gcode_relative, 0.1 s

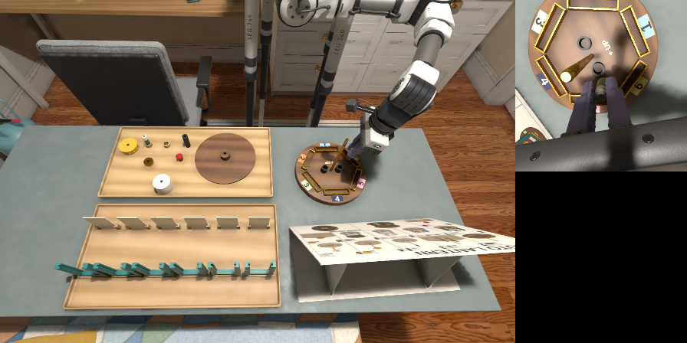R 520 247 926, -1 -21 -98, -100 -4 2, 13. Base. Camera 995 74 1509, -50 -10 -86, -24 97 2

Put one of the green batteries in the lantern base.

G91 G1 X1.3 Y-1.0 Z-6.7 A0.0 B0.0 C0.0 S0.2
